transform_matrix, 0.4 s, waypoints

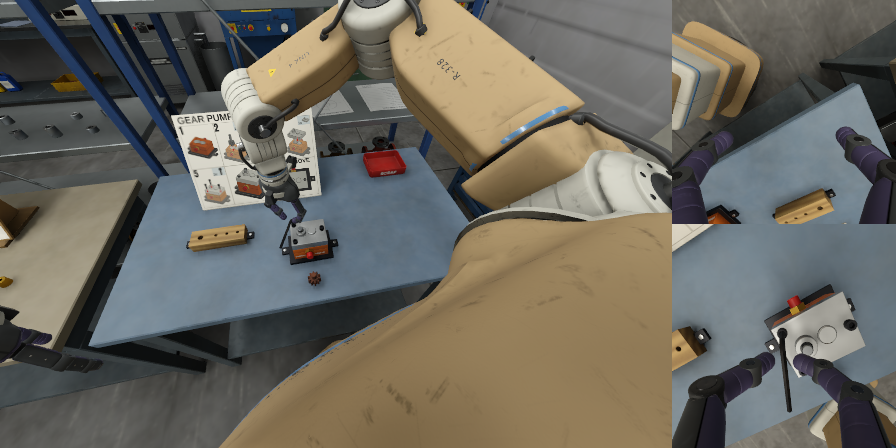R 436 -204 144, 5 -7 -100, -88 -48 -1, 16, tips 0 -17 146, 0 16 147. L 401 236 191, 1 -2 -100, 86 50 0, 97, tips 0 57 146, 0 -56 146. Base. Head -41 52. Camera 74 -49 599, 46 -41 -79, -66 -75 0
right matrix: 0.479 -0.877 0.049 0.436 -0.874 -0.481 -0.068 -0.204 0.083 -0.010 -0.996 0.144; gripper: 0.016; thumb: 0.000 -0.017 0.146; index: 0.000 0.016 0.147
left matrix: -0.504 0.864 0.009 0.401 0.864 0.504 -0.020 0.236 -0.022 -0.002 -1.000 0.191; gripper: 0.097; thumb: 0.000 0.057 0.146; index: 0.000 -0.056 0.146
base: 0.000 0.000 0.000
head: -0.720 0.910

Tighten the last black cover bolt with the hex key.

right matrix: 0.567 -0.822 0.051 0.447 -0.819 -0.569 -0.072 -0.210 0.089 -0.001 -0.996 0.143
left matrix: -0.504 0.864 0.009 0.402 0.864 0.504 -0.019 0.236 -0.021 -0.001 -1.000 0.191
head: -0.719 0.910
